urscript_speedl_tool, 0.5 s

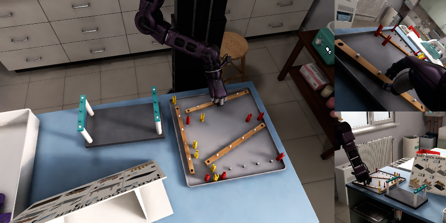R 186 793 549, 0 100 -1, 32 -1 -95, 13, tips 12 25 104, 20 50 105, 5 51 105, -9 34 51, -18 33 47. Base. Camera 809, -2 84 53, 100 3 0

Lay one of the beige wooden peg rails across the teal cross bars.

speedl(in_tool([-0.001, 0.004, -0.034, 0.00, 0.00, 0.00]), a=5)
rq_move(255)
set_thumb([0.000, 0.000, 0.000])
set_index([0.000, 0.000, 0.000])
set_middle([0.000, 0.000, 0.000])
set_ring([0.000, 0.000, 0.000])
set_little([0.000, 0.000, 0.000])
set_base([0.000, 0.000, 0.000])
